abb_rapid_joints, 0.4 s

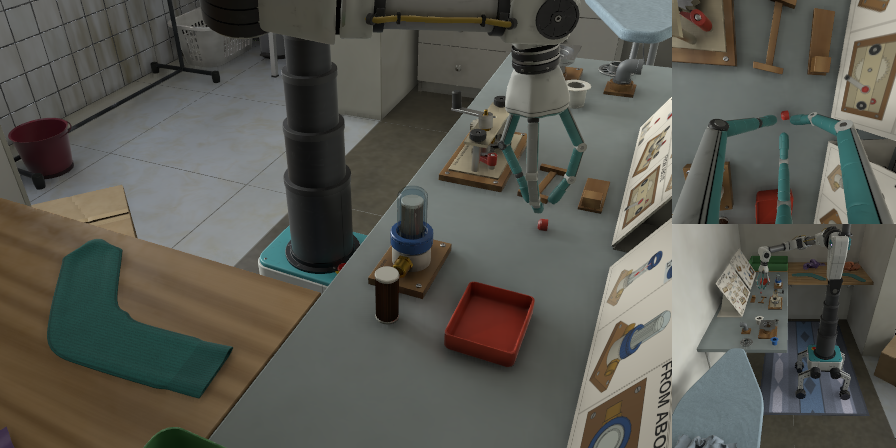R joints 57 57 -65 87 -110 77 -126, 571 -310 875, 15 3 -99, 89 -44 12, 24, tips 0 -19 199, 16 9 199, -15 9 199. Torso joints 433. Base. Camera 694 -1132 1377, -41 72 -56, 88 47 -5
MoveAbsJ [57.4,56.8,-65.3,87.4,-110.1,77.0,-126.4], vmax, fine, tool0;
g_MoveTo 23.7;
Set_thumb [0.0,-19.0,199.2];
Set_index [15.6,8.7,198.8];
Set_middle [-15.5,9.1,198.8];
Set_torso [433.4];
Set_base [0.0,0.0,0.0];

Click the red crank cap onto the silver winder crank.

MoveAbsJ [47.1,69.5,-62.8,104.4,-118.8,55.2,-109.9], vmax, fine, tool0;
g_MoveTo 26.2;
Set_thumb [0.0,-19.8,199.4];
Set_index [17.0,9.3,199.1];
Set_middle [-16.9,9.8,199.1];
Set_base [0.0,-0.1,0.0];
